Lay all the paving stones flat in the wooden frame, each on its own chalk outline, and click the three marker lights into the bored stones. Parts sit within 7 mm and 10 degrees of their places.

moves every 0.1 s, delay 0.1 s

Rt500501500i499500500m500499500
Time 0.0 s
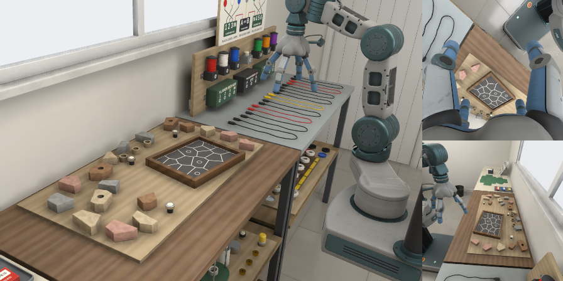C525 R572600598500600500444500417161t500407658i593500658m500593658r407500658e624554553

Rt500512501i496500500m500496500
Rt500534506i475500507m500475507
Rt500540505i475500506m500475506
Rt500537500i475500505m500475505
Rt500525495i475500502m500480502
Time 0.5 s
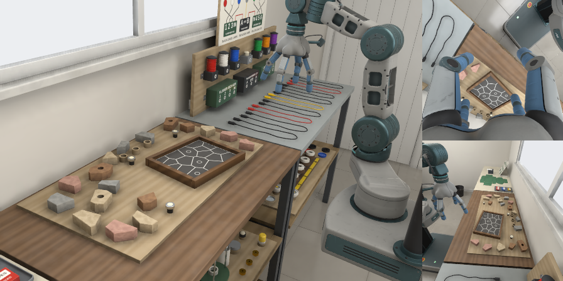C525 R572600598500600500444500417110t500443663i572500663m500572663r407500658e624554553

Rt500515495i475500500m500484500
Ri475500499m500487499
Ri475500497m500490499
Ri476500495m500491498
Ri476500493m500492498
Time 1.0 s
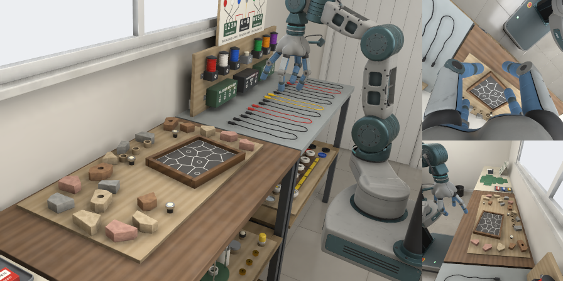C525 R572600598500600500444500417067t500463658i532500662m500549663r407500658e624554553

Ri477500491m500493497
Ri478500490m500493497
Ri479500488m500494497
R500497500i480500487m500494497
R500491500i481500486e500491500
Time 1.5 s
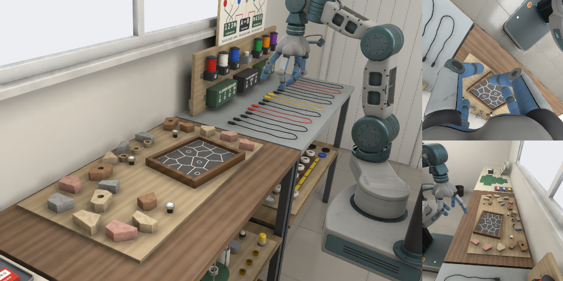C525 R572600598500600500444500417057t500463658i499500647m500539659r407500658e624554553

R500486500i483500484e500484500
R500486500i485500484e501483500
R500492500i489500486
Ri493500488
Ri496500491
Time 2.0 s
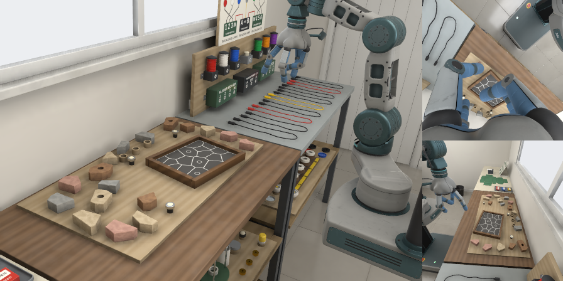C525 R572595598500600500444500417054t500463658i479500627m500537658r407500658e624549553

Ri498500492
Ri499500492
Ri499500492
Ri499500492 B500500508
Ri500500492 B500500522
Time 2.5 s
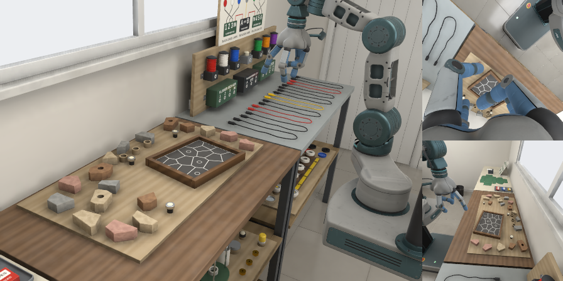C525 R571594598500600500444500417054t500463658i476500614m500537658r407500658e624549553

R499500499i500500492 B500500535
Ri500500492 B500500533
Ri501500492 B501500518
R502500501i501500493 B508500503
Ri501500495 B522500497
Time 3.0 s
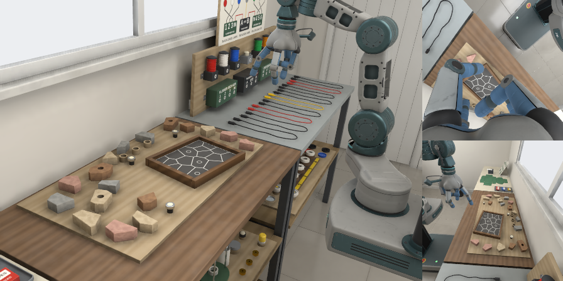C525 R562594591500600500452500412054t500463658i476500601m500537658r407500658e618549552

B537500497
B547500498
B549500499
B543500499
B530500500
